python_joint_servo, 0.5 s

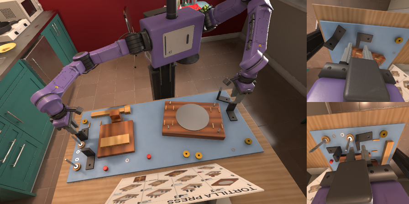R joints 121 104 72 82 37 126 -145, 332 -682 120, 0 0 -100, -98 19 0, 22. L joints 132 11 36 89 -19 -71 128, 535 97 120, 0 0 -100, 92 -39 0, 34. Torso joints 765. Base. Camera 844 -440 709, -62 21 -76, 41 91 -9
right.servo_j([2.105, 1.821, 1.261, 1.438, 0.644, 2.199, -2.534])
right.gripper.move(0.022)
left.servo_j([2.312, 0.190, 0.634, 1.546, -0.335, -1.231, 2.236])
left.gripper.move(0.034)
torso.move(0.765)
base.move(0.000, 0.000, 0.000)

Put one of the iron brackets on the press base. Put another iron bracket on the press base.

right.servo_j([2.134, 1.851, 1.154, 1.459, 0.712, 2.061, -2.455])
left.servo_j([2.262, 0.168, 0.601, 1.561, -0.385, -1.125, 2.222])
